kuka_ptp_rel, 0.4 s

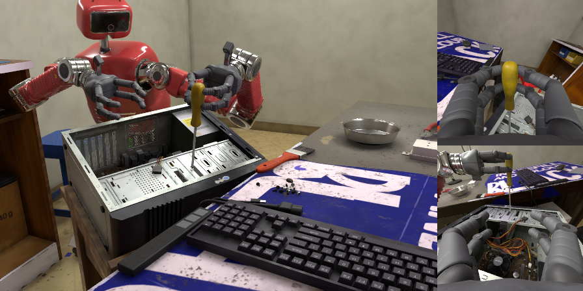R joints 108 -18 -66 67 67 -39 103, 584 411 867, 22 93 -31, 96 -27 -13, 70, tips 18 -43 146, 18 43 147, -18 43 147, -18 -43 147. L joints 36 71 30 88 -91 52 -97, 654 653 920, 98 -9 -17, -5 -98 21, 19, tips 19 17 145, 18 -18 145, -18 -17 146, -18 17 145. Torso joints 99. Camera 1417 1043 1104, -86 -39 -33, -41 91 -2

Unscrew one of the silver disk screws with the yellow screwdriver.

R: PTP_REL {A1 0.01, A2 -0.03, A3 0.01, A4 -0.11, A5 0.09, A6 0.01, A7 -0.11}
R: GRIP(70.6)
L: PTP_REL {A1 -6.23, A2 2.37, A3 1.16, A4 9.78, A5 -22.25, A6 -1.11, A7 23.39}
L: GRIP(4.6)
